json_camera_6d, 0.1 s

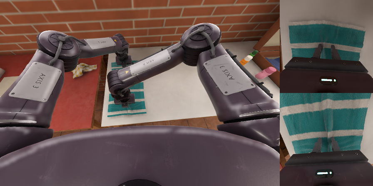R -86 69 614, -2 35 94, 100 -8 5, 31. L -117 -222 773, -2 17 98, 100 -7 3, 31. Base. Camera 586, 0 -48 -87
{"right": {"position": [-0.086, 0.069, 0.614], "rotation": [-0.087, -0.933, 0.350, 0.996, -0.076, 0.045], "gripper": 0.031}, "left": {"position": [-0.117, -0.222, 0.773], "rotation": [-0.078, -0.982, 0.170, 0.997, -0.074, 0.034], "gripper": 0.031}, "base": [0.000, 0.000, 0.000]}

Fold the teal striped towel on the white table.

{"right": {"position": [-0.086, 0.070, 0.616], "rotation": [-0.088, -0.932, 0.351, 0.996, -0.080, 0.037], "gripper": 0.024}, "left": {"position": [-0.118, -0.220, 0.777], "rotation": [-0.075, -0.982, 0.172, 0.997, -0.069, 0.043], "gripper": 0.023}, "base": [0.000, 0.000, 0.000]}
